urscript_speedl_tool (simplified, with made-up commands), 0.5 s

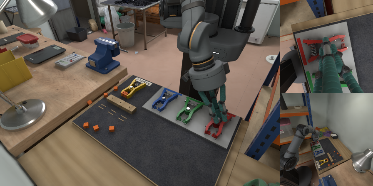R 248 463 390, 35 90 -27, -17 -22 -96, 16. Base. Camera 529, -4 65 76, 100 7 0

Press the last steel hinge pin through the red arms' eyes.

speedl(in_tool([-0.010, -0.002, 0.015, 0.00, 0.00, 0.00]), a=5)
rq_move(237)
set_base([0.000, 0.000, 0.000])
